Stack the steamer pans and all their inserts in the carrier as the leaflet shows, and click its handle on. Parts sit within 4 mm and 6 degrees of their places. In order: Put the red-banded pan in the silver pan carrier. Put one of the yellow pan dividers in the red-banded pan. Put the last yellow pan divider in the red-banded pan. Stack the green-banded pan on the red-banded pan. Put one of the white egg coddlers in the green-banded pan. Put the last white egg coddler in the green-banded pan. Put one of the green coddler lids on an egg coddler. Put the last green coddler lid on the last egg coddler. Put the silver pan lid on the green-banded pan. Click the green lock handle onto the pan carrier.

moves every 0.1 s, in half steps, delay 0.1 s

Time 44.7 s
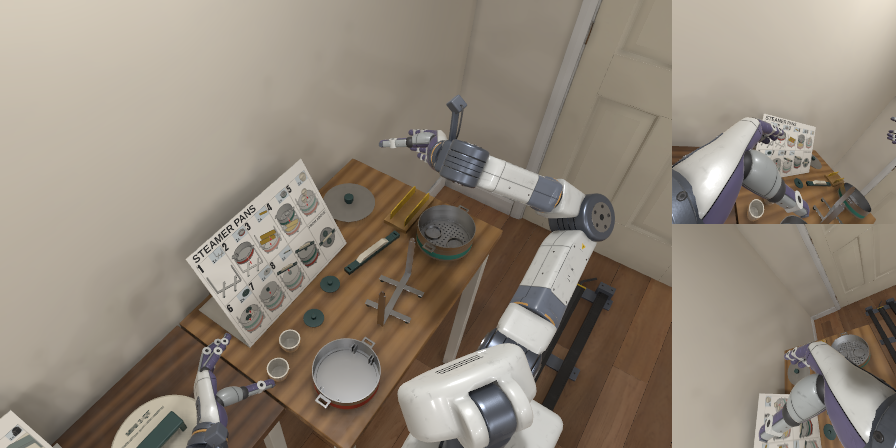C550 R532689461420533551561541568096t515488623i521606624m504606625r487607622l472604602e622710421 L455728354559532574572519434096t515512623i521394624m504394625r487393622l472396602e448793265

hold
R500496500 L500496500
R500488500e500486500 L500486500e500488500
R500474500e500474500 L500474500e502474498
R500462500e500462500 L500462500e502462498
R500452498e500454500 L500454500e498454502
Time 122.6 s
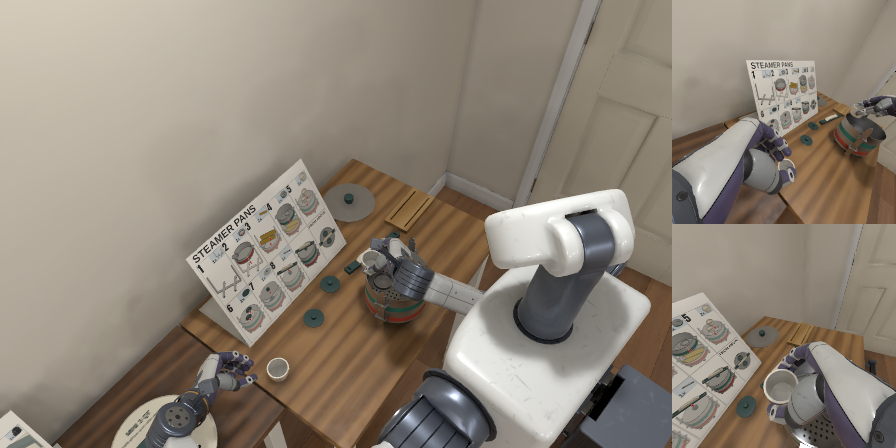C550 R522768441445577532551501586048t515514624i524576625m506577625r490542556l478542551e609774400 L450763366570565531540500409016t515469624i521438625m504438625r488437622l472435610e464725257

R524582514e545500483
R507576505e533500485
R502558500e520500489
R500536498e511500494
R500516498
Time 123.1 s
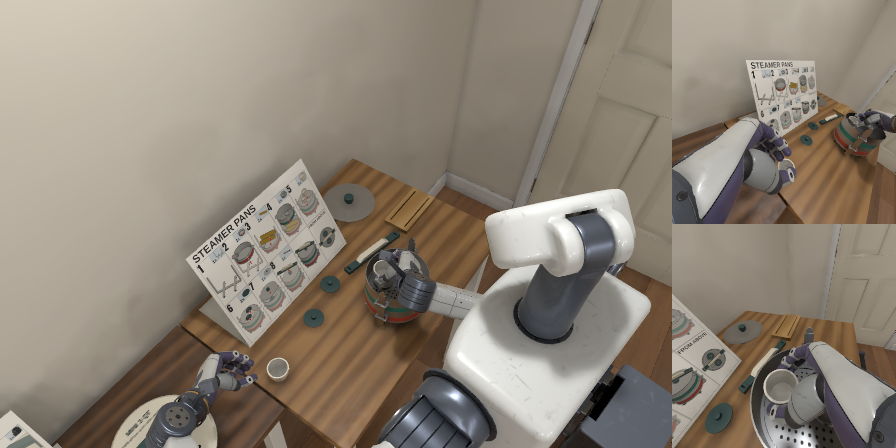C550 R527786444447577536557501582048t515514624i524576625m506577625r490542556l478542551e617774397 L450763366570565531540500409016t515469624i521438625m504438625r488437622l472435610e464725257

hold
R500500500
hold
R500500502498500498500
R500500502497500495500
R500504502
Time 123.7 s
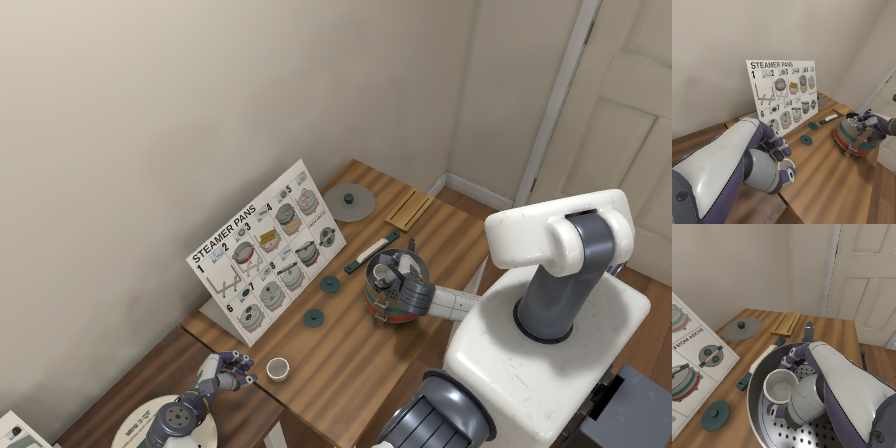C550 R527787444447577536557501583048t515514624i524576625m506577625r490542556l478542551e617774397 L450763366570565531540500409016t515469624i521438625m504438625r488437622l472435610e464725257

R502508500
R502510500
R500510500
R500512500
R500512500
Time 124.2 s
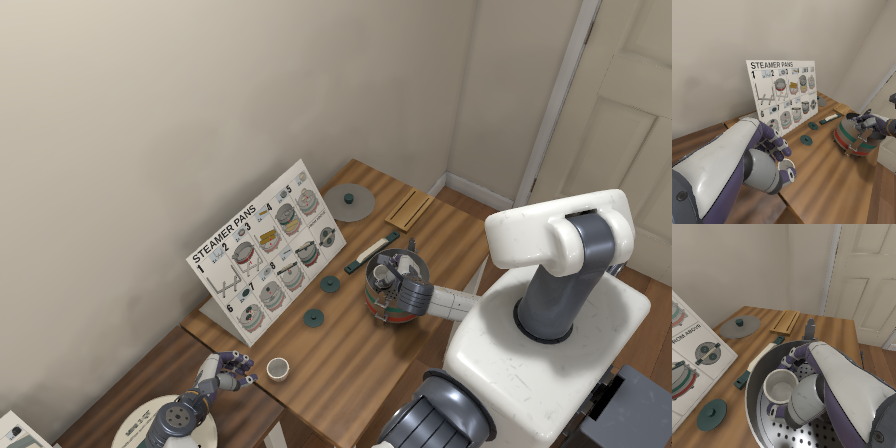C550 R527789444448578535557501582048t515514624i524576625m506577625r490542556l478542551e617774396 L450763366570565531540500409016t515469624i521438625m504438625r488437622l472435610e464725257

R500508500
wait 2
Li500499500
Lt500505501i501493502m500497501r500501500
Lt500518502i501479503m500486502r501511492l502505498
Lt500532501i502468501m501471502r502523474l506520487
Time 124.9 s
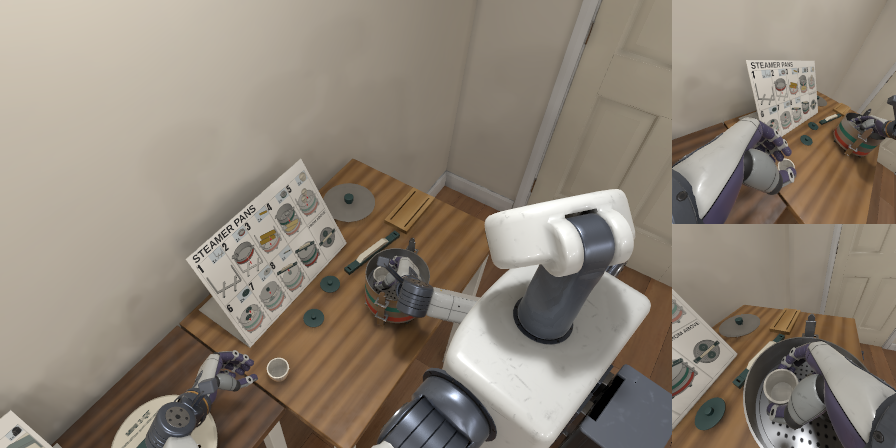C550 R527791444448578535557501582048t515514624i524576625m507577625r490542556l478542551e617774396 L450763366570565531540500409018t515470625i521436626m504437625r488438622l472435610e464725257

Lt500536498i502469498m502464500r502520458l507527468
Lt500526496i502478496m502471498r501510460l504517458
Li501489497l500504470
Lr500499491l499498486
Ll501500496
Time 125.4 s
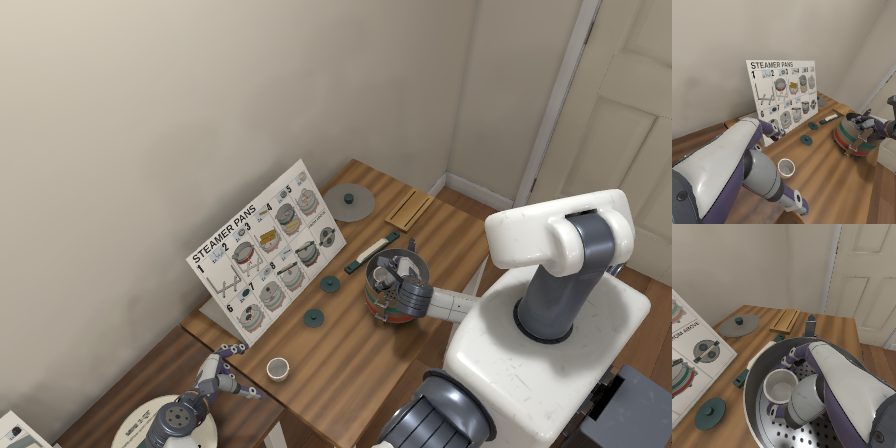C550 R527791444448578535557501582048t515514624i524576625m507577625r490542556l478542551e617774396 L450763366570565531540500409096t515511623i524397625m506395626r490461572l479462566e464725257

Lr500499496l501500496
Lr500500498l500500498
Lr500500498l500500498
Rt500511499i500495500m500494499 L500502502t500487502i500507501m500507500r500499499l500500499
Rt500503500i500499500m500498500 L504512511497500508500t500484502i500512501m500512500
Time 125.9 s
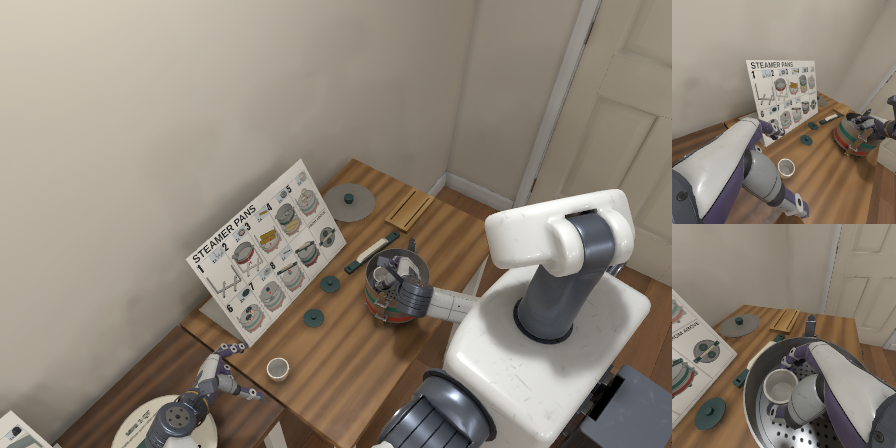C550 R527791444448578535557501582048t515514624i524576625m507578625r490542556l478542551e617774396 L450763366570565531540500409096t515509623i524398626m506395625r490460567l479461560e464725257

Rt500499500i500501500m500501500 L509526520493500515500t500492501m500511500
Rt500497500i500503500m500503500 L513536531490500523500t500496500i500505498m501505500
Rt500495500i500506500m500506500r500500501 L514544537489500527500t500498500i500500499m501505500
Rt500493500i500509500m500508500r500498503l500499504 L516546539489502529500t500498500i500498500m500501500
Rt500496500m500505500r500498506l500499503 L517548541487502530500t500493500i500502500m500504499r500500499l500500499
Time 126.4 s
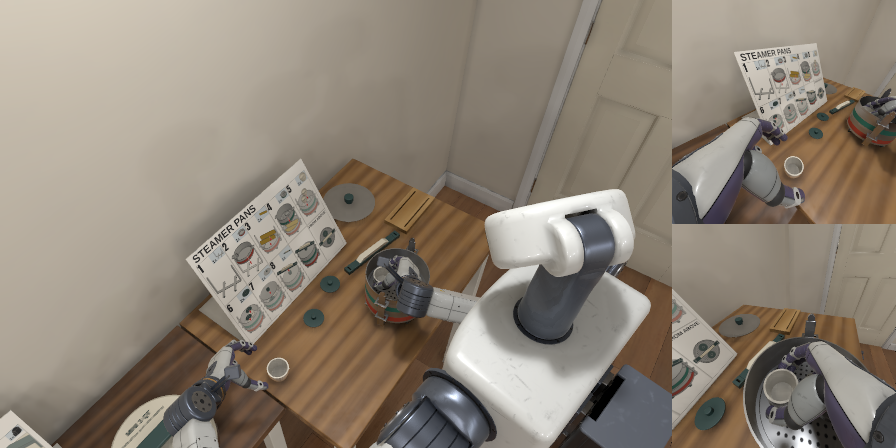C550 R527791444448578535557501582058t515509624i524581625m507583625r490542557l478541551e617774396 L452772373557578525540500408075t515498625i524408625m507408625r490460566l479461560e462727261

Rt500499500r500499504l501498506 L517550541486500532500t500499500i500501500m500501500r500500499l501500500
R500496500t500501500r500500503l501499504 L518550540489500531500t500493500i500504500m500504500r500500499l500500499
R500480500r500500502l500500503 L516548539489502529500t500502500i500501500m500501500r500500501l500500501
R500458502r500500502l500500502 L514542535489502527500
R501434506500498500500r500500502e484498522 L510532526492500523500m500499500
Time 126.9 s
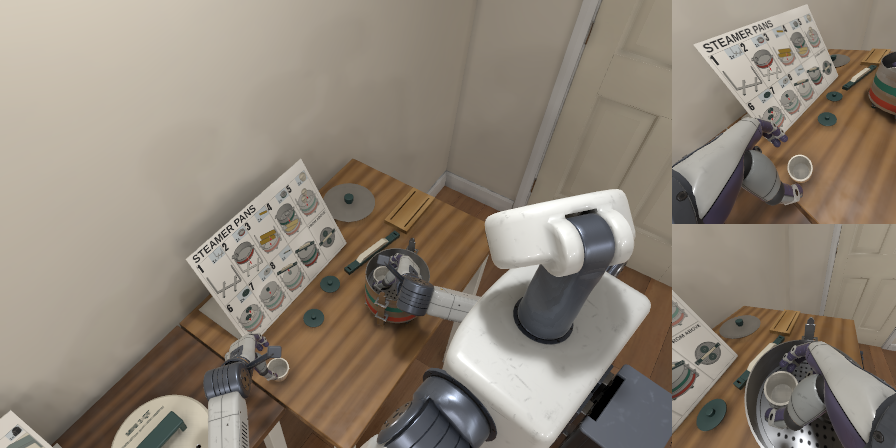C550 R527787445448578535557501582064t515507624i524586625m507586625r490540563l478540558e616774396 L456787385532594513538500408069t515495625i524410626m506411625r490460566l479461560e461737274

R508418514500492500500r500500502e490494533 L507522519493500515500
R520412528500482502500r500500502l501500501e513488545 L504512511497500508500
R532420540499474504500e540482551
R541436548499470506500e566474554
R545452548501466506500e586464553
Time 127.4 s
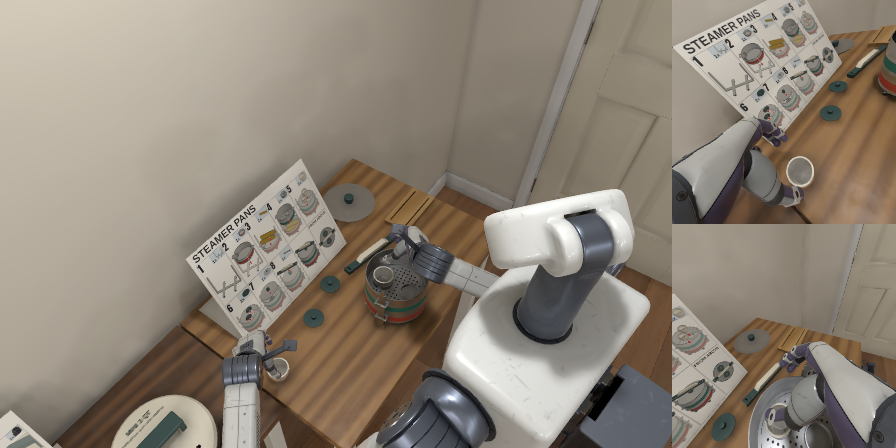C550 R533766452441577524541502591064t515507624i524586625m507586625r490540566l479539560e622770408 L457790387526596511539500408071t515496625i524410626m506410625r490460567l479461560e462740277

R545460548501464506500e599454549
R547462547501464506500e602444544
R547460545499466506500e603434538
R548460543499466506500e604422534
R548460541501464508500e601414525
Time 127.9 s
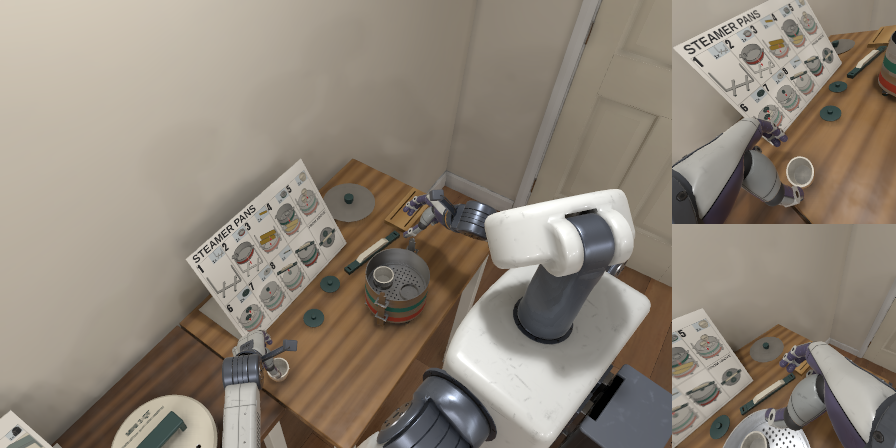C550 R545755464432574504509504600064t515507624i524587625m507586625r490540566l479539560e649754420 L457790387526596511539500408071t515496625i524410626m506410625r490460567l479461560e462740277

R550460539499464508500e595412516
R550458539499466506500e582410510
R550456539499464506500e570412506
R549458537499464506500
R549458537499466508500
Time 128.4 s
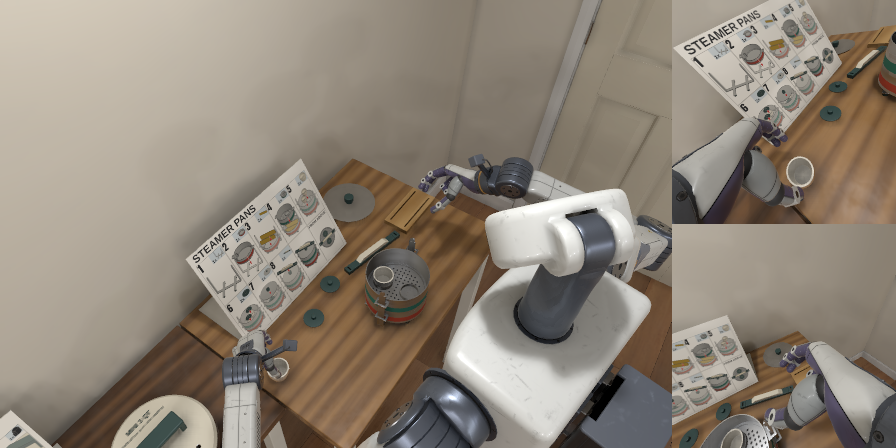C550 R558744474431570480476504597064t515507624i524587625m507586625r490540566l479539560e670731423 L457790387526596511538500408071t515496625i524410626m506410625r490460567l479461560e462740277

R548456539501466508500
R548456539501466506500
R546458538499464506500
R543460536499464506500
R537464533499470506500
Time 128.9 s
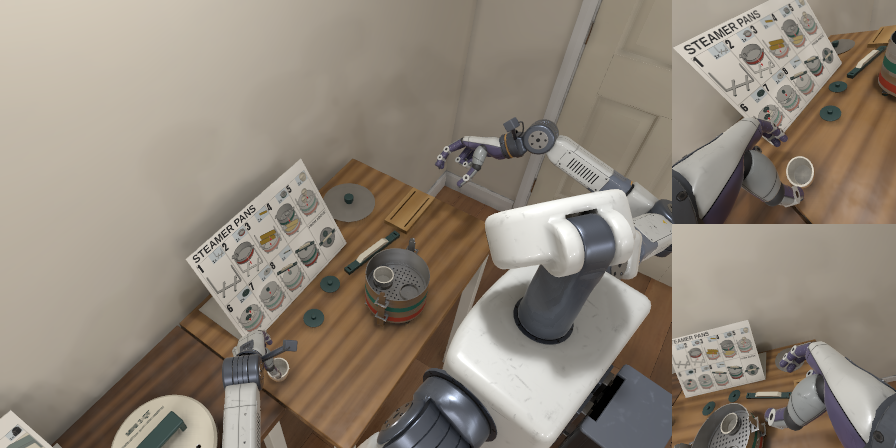C550 R570733482436566461449502586064t515507624i524587625m507586625r490540566l479539560e672725425 L457790387526596511539500408071t515496625i524410626m506410625r490460567l479461560e462740277

R530472525501476506500
R516486513
R506496503500496500500
hold
hold
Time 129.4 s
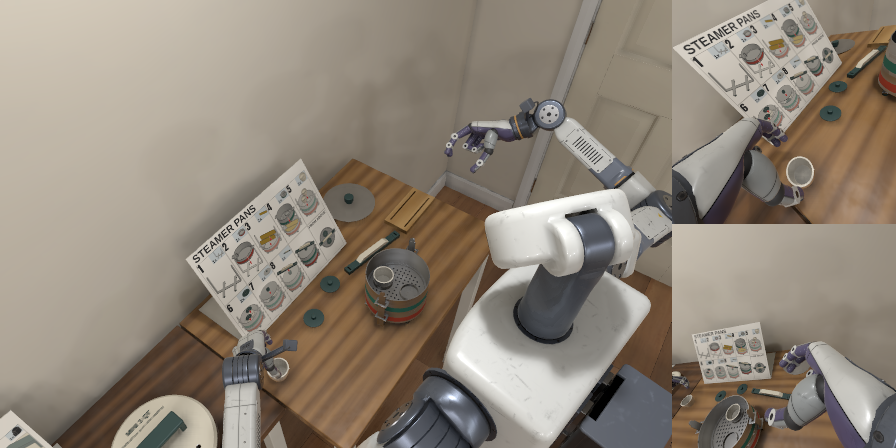C550 R575728487440564452437500578064t515507624i524587625m507586625r490540566l479539560e670723430 L457790387526596511538500408071t515496625i524410626m506410625r490460567l479461560e462740277

hold
L500502500
L502516500
L504532501
L506542501
L506546501
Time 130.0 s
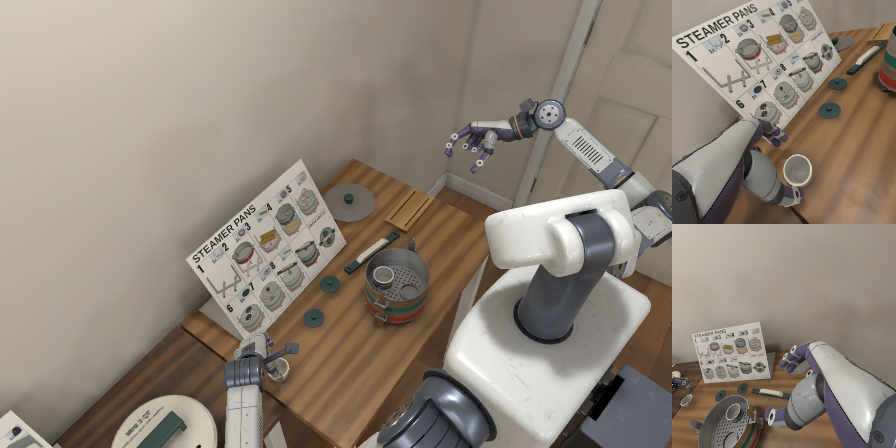C550 R575728487440564452437500578064t515507624i524587625m507586625r490540566l479539560e670723430 L458796387526596511538500408071t515496625i524410626m506410625r490460567l479461560e464742278

L508546503
L506542503
L504532501
L504524501e501504504
L500512500
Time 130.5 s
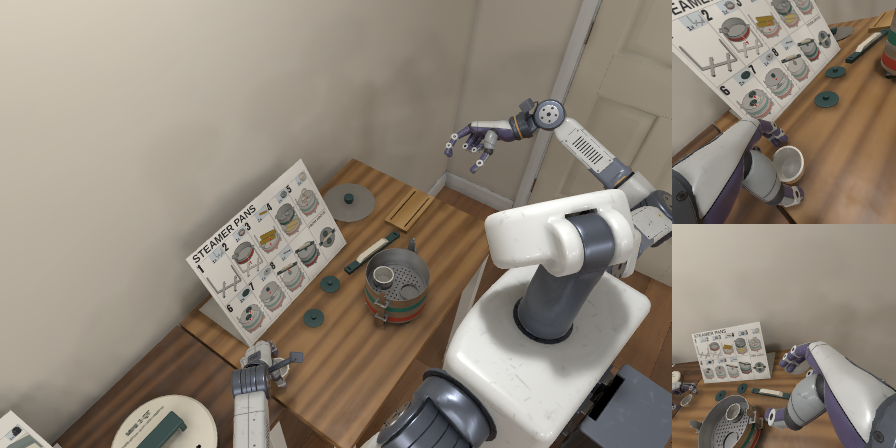C550 R575728487440564452437500578064t515507624i524587625m507586625r490540566l479539560e670723430 L459806388526596511538500408071t515496625i524410626m506410625r490460567l479461560e466746279

L498504500
L500500500
hold
Lt500496500i500504500m500505500
hold
Lt500496500i500504500m500505500
Lt500496500i500504500m500505500
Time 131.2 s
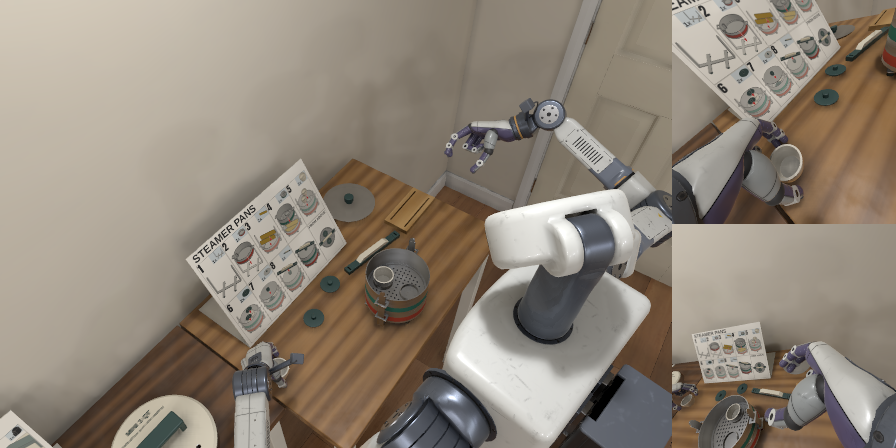C550 R575728487440564452437500578064t515507624i524587625m507586625r490540566l479539560e670723430 L459806388526596511538500408065t515493625i524413626m506414625r490460567l479461560e466746279

Li500504500m500505500
Lt500497500i500505500m500505500
Lt500496500i500505500m500505500
Li500505500m500505500
Lt500496500i500505500m500505500
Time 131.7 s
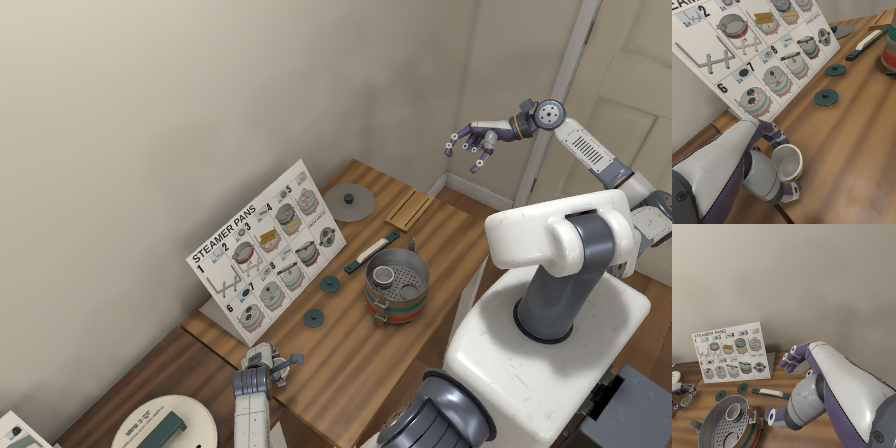C550 R575728487440564452437500578064t515507624i524587625m507586625r490540566l479539560e670723430 L459806388526596511538500408053t515488625i524420626m506421625r490460567l479461560e466746279

Lt500501500i500505500m500499500
Li500505500m500499500
Lt500494499i500502499m500503499r500500499l500500499
Lt501487499i499503499m500507499r500500497l500500497
Lt501483498i499505499m500508498l501500497
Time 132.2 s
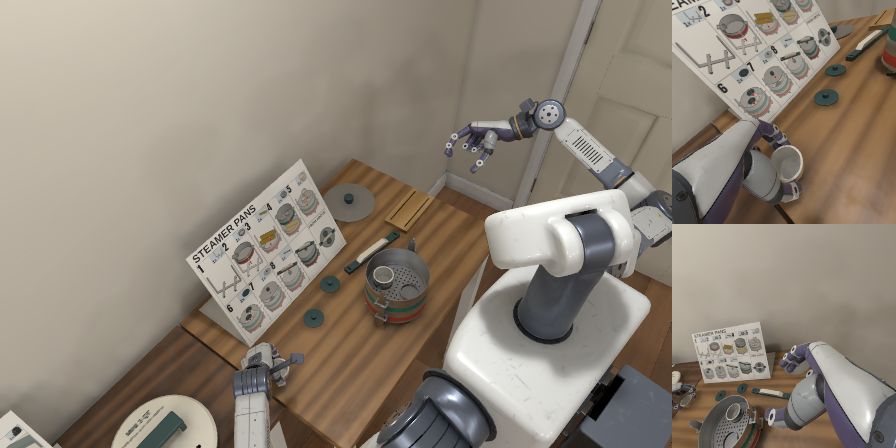C550 R575728487440564452437500578064t515507624i524587625m507586625r490540566l479539560e670723430 L459806388526596511538500408050t515489625i524425626m506423625r490460566l479461560e466746279

L500496500i499506499r500500497l501499497
L500480500i499508499m500508498r500500497l501499497
L498458500t501485498r500500497
L498432500r500500497l500500498
L502412502
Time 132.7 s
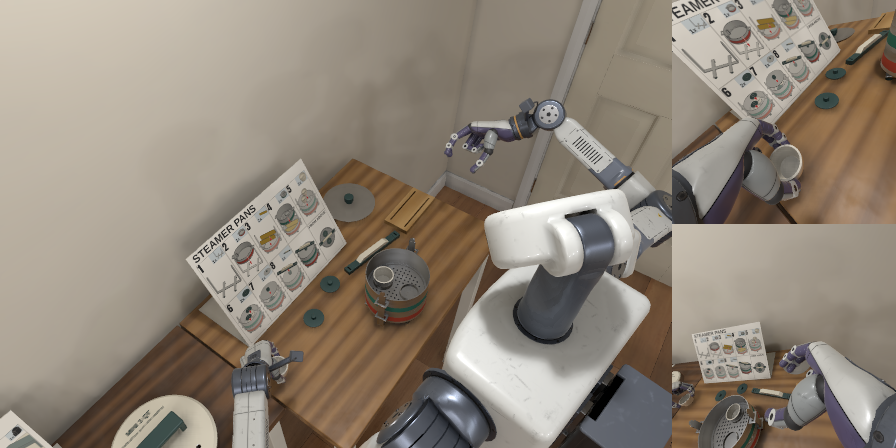C550 R575728487440564452437500578064t515507624i524587625m507586625r490540566l479539560e670723430 L459802388526596511539500408047t515486624i523425625m506424625r490460561l479460555e465744279

L507402505r500499497l500500498
L515400509500504500500
L530406517498508500500
L548416527498510500500r500499498l500499499
L567434538500514500500
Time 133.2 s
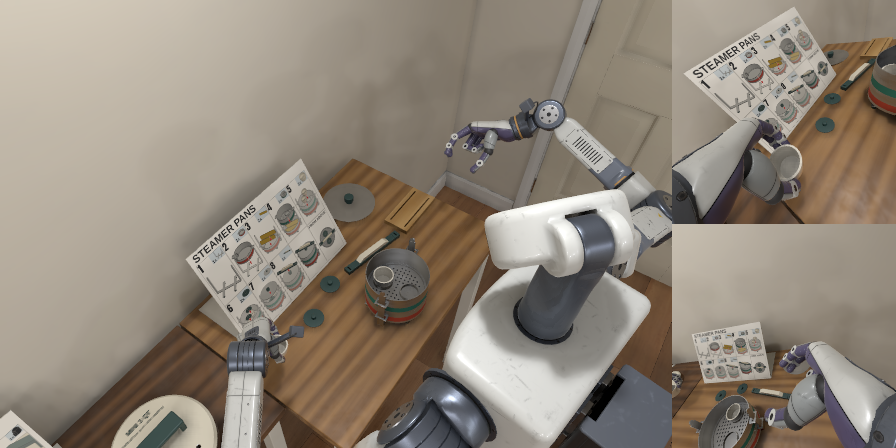C550 R575728486440564452437500578064t515507624i524587625m507586625r490540566l479539560e670723430 L462777390526596510536500407047t515486624i523425625m506424625r490459558l479460552e459737279

L579452546500516498500
L587466551500518498500r499499499l500499499
L589476552500518500500
L591480550500518500500
L593478550500518500500
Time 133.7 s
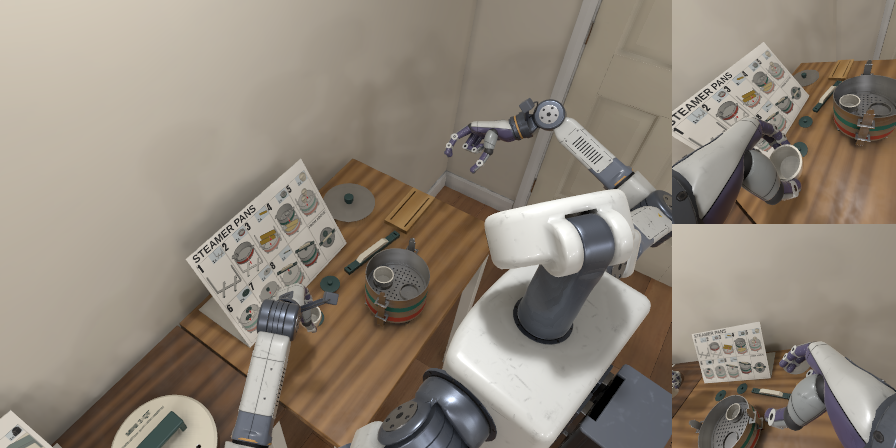C550 R575728487440564452437500578064t515507624i524587625m507586625r490540566l479539560e670723430 L483765402527596506522500402047t515486624i523425625m506424625r490458556l478458551e458742297

R500500500 L591478550500518500500
L589480552500518500500
L591480552500518498500
L591478552500518498500
L591478550502518500500
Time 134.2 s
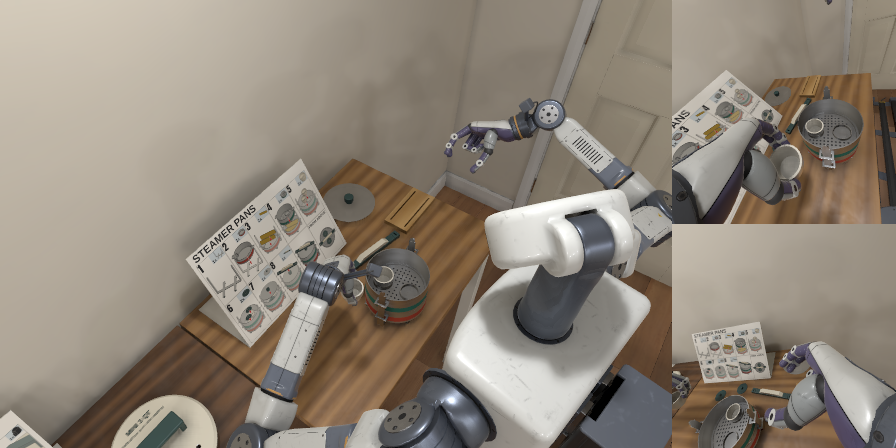C550 R575728487440564452437500578064t515507624i524587625m507586625r490540566l479539560e670723430 L508759415528596501505500400047t515486624i523425625m506424625r490458556l478458551e463746321

L589480550502518500500
L591486550500518500500
L589494550500518500500
L583520547500518498500
L570552540500514498500
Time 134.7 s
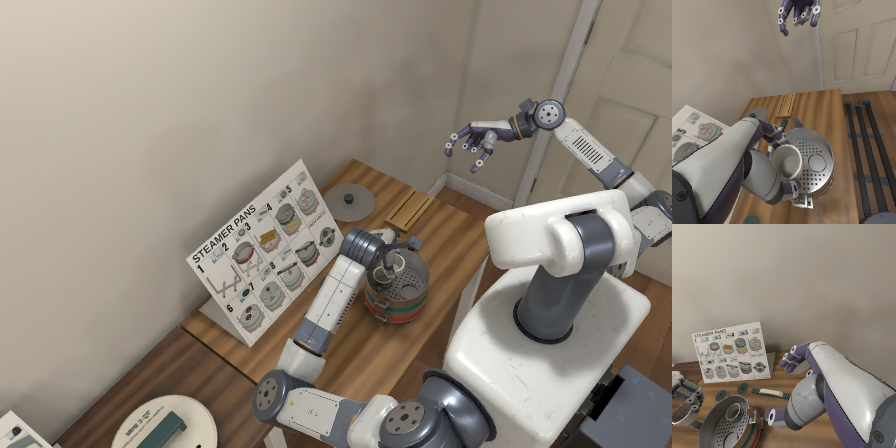C550 R575728487440564452437500578064t515507624i524587625m507586625r490540566l479539560e670723430 L532755429527596496488500401047t515486624i523425625m506424625r490458556l478458551e474744344

L545580524502508500500
L523594510502504500500e521528483
L506600503
L498592500
L498576498
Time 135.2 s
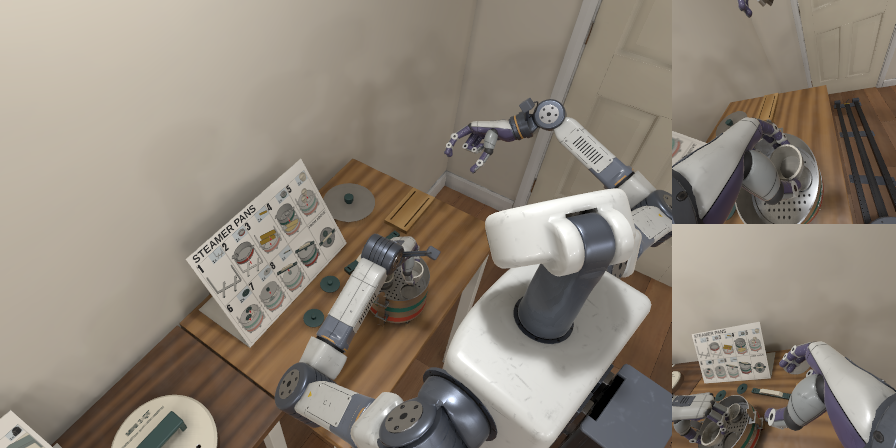C550 R575728487440564452437500578064t515507624i524587625m507586625r490540566l479539560e670723430 L543775435527596494480500402047t515486624i523425625m506424625r490458556l478458551e482750346

L500554498
L500526500
hold
hold
hold
L502500500502500502500
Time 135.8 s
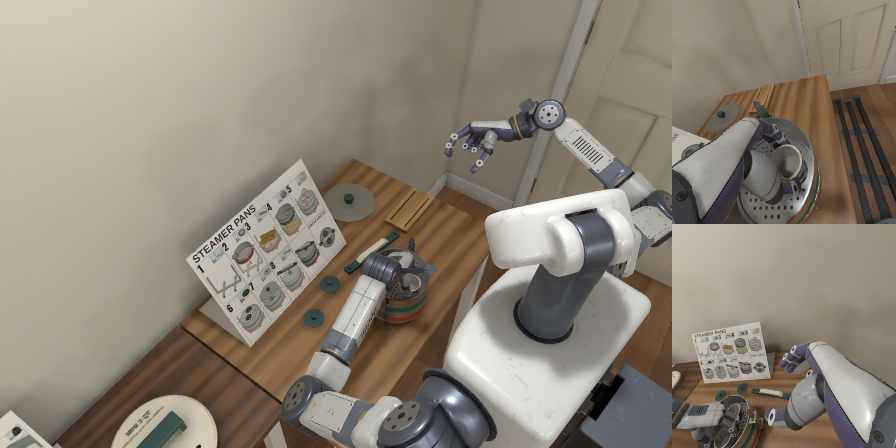C550 R575728487440564452437500578064t515507624i524587625m507586625r490540566l479539560e670723430 L543787435527596495481500402047t515486624i523425625m506424625r490458556l478458551e485754343

L504502501501500504500
L504506501
L500510500
L498512498
L498512500
